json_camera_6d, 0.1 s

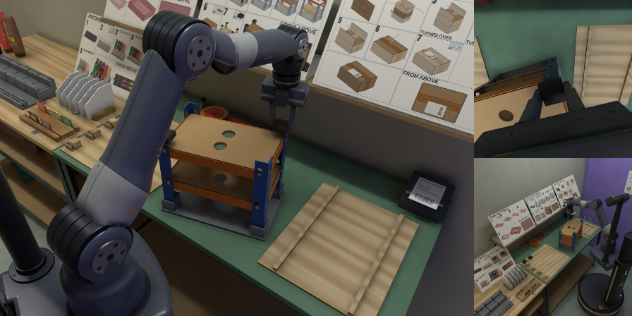R 119 -91 1012, -1 78 62, 94 23 -27, 40. Base. Camera 817, 2 -79 -62
{"arm": {"position": [0.119, -0.091, 1.012], "rotation": [0.351, -0.581, 0.734, 0.936, 0.226, -0.269], "gripper": 0.040}, "base": [0.000, 0.000, 0.000]}

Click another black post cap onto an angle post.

{"arm": {"position": [0.120, -0.092, 1.011], "rotation": [0.351, -0.589, 0.728, 0.936, 0.226, -0.269], "gripper": 0.001}, "base": [0.000, 0.000, 0.000]}
